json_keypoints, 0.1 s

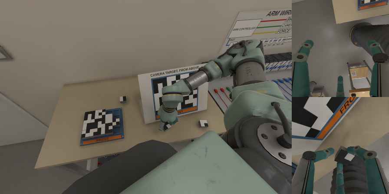R 302 -288 76, 0 0 -100, -100 4 0, 41, tips 0 -26 145, 26 13 146, -27 13 146. L 354 383 408, 0 0 -100, 0 -100 0, 142, tips 0 82 147, 71 -41 147, -71 -41 147. Base. Head -31 50. Camera 90 -40 671, 55 -33 -77, -52 -86 0
{"right": {"points": [301.9, -287.7, 196.2, 331.9, -289.0, 76.1, 271.4, -286.5, 76.2], "thumb": [0.0, -26.2, 145.3], "index": [25.9, 12.8, 145.8], "middle": [-26.6, 13.5, 145.7]}, "left": {"points": [353.9, 383.5, 527.9, 353.7, 302.3, 408.0, 353.7, 464.4, 407.8], "thumb": [0.0, 82.0, 146.6], "index": [71.1, -41.1, 146.5], "middle": [-71.1, -41.0, 146.5]}, "base": [0.0, 0.0, 0.000], "head": [-0.542, 0.874]}

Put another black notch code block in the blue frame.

{"right": {"points": [301.4, -287.5, 202.6, 324.0, -288.4, 82.6, 278.4, -286.5, 82.6], "thumb": [0.0, -26.4, 145.2], "index": [21.3, 12.2, 144.5], "middle": [-21.9, 12.6, 144.3]}, "left": {"points": [353.9, 383.6, 527.5, 353.8, 302.4, 407.6, 353.8, 464.5, 407.4]}, "base": [-0.1, 0.0, 0.000]}
